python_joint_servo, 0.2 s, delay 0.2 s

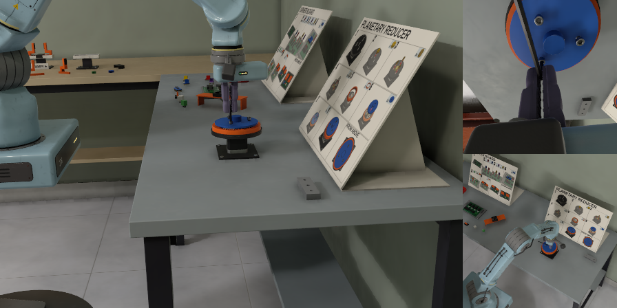R joints 33 36 24 101 -33 54 -113, 557 -142 106, 0 0 -100, 99 15 0, 3. Torso joints 416. Camera 469 -1267 349, 8 95 -29, 100 -9 -2
arm.servo_j([0.569, 0.635, 0.417, 1.761, -0.583, 0.948, -1.968])
arm.gripper.move(0.003)
torso.move(0.416)

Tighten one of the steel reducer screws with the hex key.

arm.servo_j([0.408, 0.610, 0.187, 1.758, -0.388, 0.908, -1.185])
arm.gripper.move(0.000)
